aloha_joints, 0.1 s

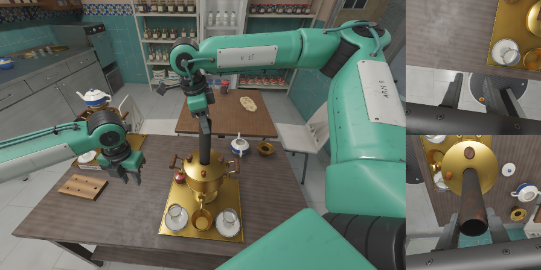R joints 121 45 -107 113 -69 101 -2, 492 -238 1126, -9 -22 -97, 92 -40 0, 40. L joints 90 23 -89 109 90 -92 -130, 501 22 991, 0 1 -100, -58 -82 -1, 33. Torso joints 634. Base. Head -27 40. Camera 132 -40 1434, 68 -35 -65, -46 -89 0
[1.566, 0.403, -1.546, 1.895, 1.564, -1.599, -2.264, 0.30, 2.114, 0.777, -1.868, 1.968, -1.199, 1.756, -0.036, 0.36, 0.634, 0.000, 0.000, 0.000, -0.480, 0.700]

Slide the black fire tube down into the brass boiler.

[1.566, 0.403, -1.546, 1.896, 1.564, -1.599, -2.263, 0.30, 2.107, 0.776, -1.870, 1.968, -1.205, 1.751, -0.035, 0.24, 0.634, 0.000, 0.000, 0.000, -0.479, 0.700]
